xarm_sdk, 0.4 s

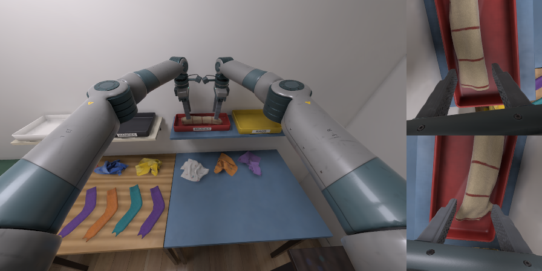R 838 -73 422, 9 10 -99, 99 5 10, 63. L 835 85 423, 9 -10 -99, -100 -4 -9, 63. Base. Head 0 39. Camera 145 0 824, 77 0 -64, 0 -100 0
right.set_servo_cartesian([837.5, -72.5, 421.5, 174.4, -5.2, 93.5])
right.set_gripper_position(417)
left.set_servo_cartesian([834.7, 84.6, 423.2, -174.9, -5.8, -87.9])
left.set_gripper_position(419)
base.move(0.0, 0.0, 0.0)
head.move(-0.1, 39.1)

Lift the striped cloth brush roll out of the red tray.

right.set_servo_cartesian([836.6, -98.0, 422.6, 175.2, -0.9, 93.2])
left.set_servo_cartesian([831.8, 107.8, 423.9, -174.7, -1.4, -87.6])
left.set_gripper_position(420)
base.move(0.1, 0.0, 0.0)
head.move(-0.2, 39.1)
